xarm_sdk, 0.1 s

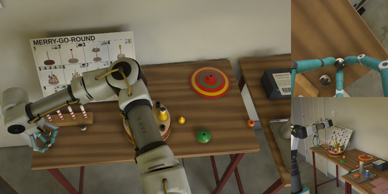R 498 193 22, 0 0 -100, -24 97 0, 18, tips 0 -15 198, 14 8 199, -13 7 199. Base. Camera -40 -152 979, 58 -7 -81, -18 -98 -4
arm.set_servo_cartesian([498.0, 192.9, 22.3, -179.9, 0.1, -166.1])
arm.set_gripper_position(88)
arm.move_thumb(0.0, -15.4, 198.3)
arm.move_index(14.2, 8.2, 198.7)
arm.move_middle(-12.6, 7.4, 198.6)
base.move(0.0, 0.0, 0.0)

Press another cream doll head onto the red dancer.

arm.set_servo_cartesian([495.2, 172.3, 58.8, -179.9, 0.1, -166.1])
arm.set_gripper_position(16)
arm.move_thumb(0.0, -5.8, 195.2)
arm.move_index(0.3, -0.2, 193.3)
arm.move_middle(1.0, -0.8, 193.5)
base.move(-0.1, 0.0, 0.0)
